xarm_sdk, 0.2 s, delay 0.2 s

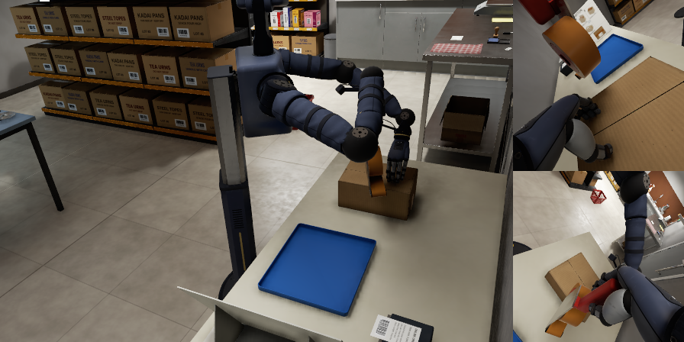R 395 -148 1134, 8 -18 -98, 25 96 -15, 16, tips 16 32 124, 24 62 125, 7 63 125, -10 43 56, -22 41 51. L 509 -83 899, 0 0 -100, 50 87 0, 62, tips 15 -11 124, 21 -87 126, 4 -88 125, -13 -90 122, -27 -92 108. Base. Camera -45 -1505 1786, 2 87 -49, 99 -7 -9
right.set_servo_cartesian([394.5, -148.5, 1134.4, -171.3, 7.0, 166.4])
right.set_gripper_position(142)
right.move_thumb(15.6, 31.6, 124.0)
right.move_index(24.1, 62.0, 124.9)
right.move_middle(6.8, 63.3, 125.4)
right.move_ring(-10.2, 43.4, 55.6)
right.move_little(-22.0, 41.5, 50.9)
left.set_servo_cartesian([508.9, -83.5, 898.7, -180.0, -0.1, 149.9])
left.set_gripper_position(546)
left.move_thumb(15.3, -10.6, 124.5)
left.move_index(20.7, -86.7, 125.5)
left.move_middle(4.1, -87.9, 124.8)
left.move_ring(-12.6, -90.1, 122.0)
left.move_little(-27.5, -91.7, 108.3)
base.move(0.0, 0.0, 0.0)

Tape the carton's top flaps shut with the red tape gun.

right.set_servo_cartesian([333.6, -41.9, 1134.4, -174.7, 2.4, 193.8])
right.set_gripper_position(11)
right.move_thumb(16.6, 62.4, 110.0)
right.move_index(21.6, 47.6, 119.8)
right.move_middle(5.4, 45.2, 116.5)
right.move_ring(-10.3, 43.7, 55.3)
right.move_little(-21.3, 40.6, 51.6)
left.set_servo_cartesian([509.2, -81.0, 890.9, -180.0, -0.1, 149.9])
left.set_gripper_position(601)
left.move_thumb(15.1, -5.2, 124.5)
left.move_index(20.7, -88.4, 125.6)
left.move_middle(4.1, -88.4, 125.0)
left.move_ring(-12.7, -90.3, 122.0)
left.move_little(-27.5, -91.7, 107.9)
base.move(-0.1, 0.0, 0.0)
